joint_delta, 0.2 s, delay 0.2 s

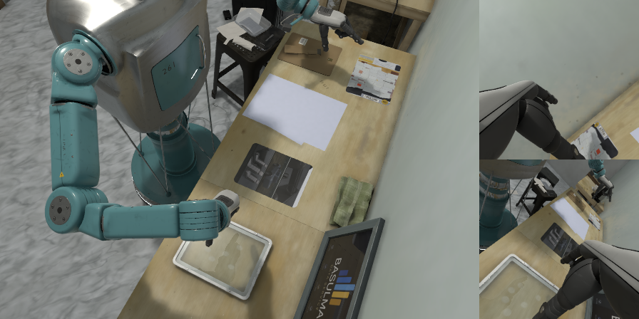R joints 64 51 -39 93 92 -96 -60, 500 -288 156, 5 -15 -99, -6 99 -16, 71, tips 15 -12 123, 15 103 125, 7 44 74. L joints 48 95 -68 138 164 53 -74, 482 389 168, 57 9 -82, -81 -13 -57, 71, tips 15 12 123, 15 -104 124, 6 -43 75. Torso joints 235. Camera 683 -482 942, -27 40 -88, 83 56 -1

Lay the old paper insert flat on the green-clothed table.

done
